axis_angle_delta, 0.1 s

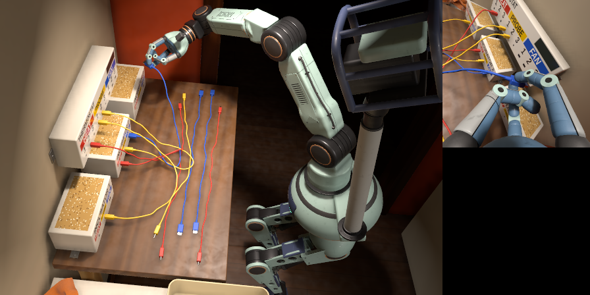R 574 -196 245, 68 65 -34, 72 -68 12, 16, tips 0 28 102, 10 -1 141, -10 -1 141. Base. Camera 345 938 1129, -2 -67 -74, -100 -5 7

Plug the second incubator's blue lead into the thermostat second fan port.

position: 1.8 0.5 -1.0; rotation: 0.77 -0.35 0.53 9.5; gripper: 1.9; thumb: 0.0 0.0 0.0; index: -2.1 -0.2 -1.4; middle: 2.2 -0.2 -1.4
base: 0.0 0.0 0.0
